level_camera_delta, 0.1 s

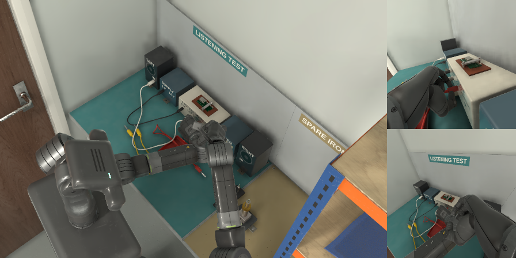R 78 1246 835, -53 76 37, 57 0 82, 10, tips 18 29 107, 18 65 108, 6 43 74, -10 40 66, -22 39 60. L 81 1475 1032, 17 81 56, 64 34 -69, 1, tips 16 -34 106, 19 -56 108, 7 -45 63, -10 -43 56, -22 -42 50. Base. Camera 2311, 4 82 57, 100 -5 0

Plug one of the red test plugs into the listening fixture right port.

R501501500500500500501t500500499i500500500m500500501r500500500l501500501 L501500499500501500499t504480489i505522483m500500500r500500500l501500500 B500500500
